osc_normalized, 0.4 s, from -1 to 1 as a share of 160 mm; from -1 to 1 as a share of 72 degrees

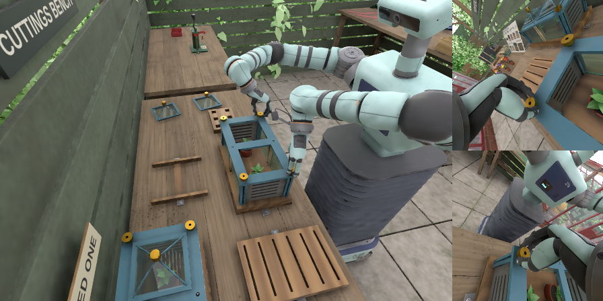R 481 -151 166, 0 -1 -100, -88 48 0, 18, tips 12 24 104, 20 54 105, 6 55 105. L 480 151 167, 0 0 -100, -32 -95 0, 17, tips 13 -24 104, 21 -53 105, 5 -55 105. Base. Camera 766 566 690, -14 -71 -69, -98 21 -1

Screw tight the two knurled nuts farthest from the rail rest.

[-0.002, -0.006, -0.001, -0.002, -0.007, -0.682, 0.93, 0.000, 0.000, 0.000, 0.000, 0.000, 0.000, 0.000, 0.000, 0.000, -0.005, 0.000, -0.005, -0.004, 0.001, -0.684, 0.94, 0.000, 0.000, 0.000, 0.000, 0.000, 0.000, 0.000, 0.000, 0.000, 0.000, 0.000, 0.000]
